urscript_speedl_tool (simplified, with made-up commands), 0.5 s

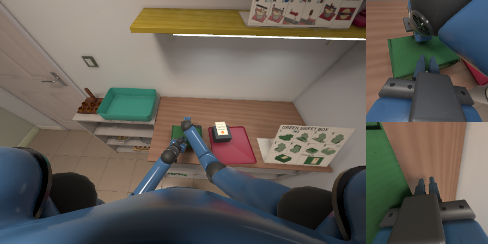R 32 815 543, 2 75 66, 2 -66 75, 14. L 7 751 361, 37 57 73, 89 2 -46, 14. Base. Camera 1734, 0 83 55, 100 0 0

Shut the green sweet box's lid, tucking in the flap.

right: speedl(in_tool([0.001, 0.056, -0.062, 0.04, -0.01, -0.01]), a=5)
right: rq_move(216)
left: speedl(in_tool([-0.063, -0.003, 0.051, 0.00, 0.00, 0.00]), a=5)
left: rq_move(216)
set_base([0.000, 0.000, 0.001])
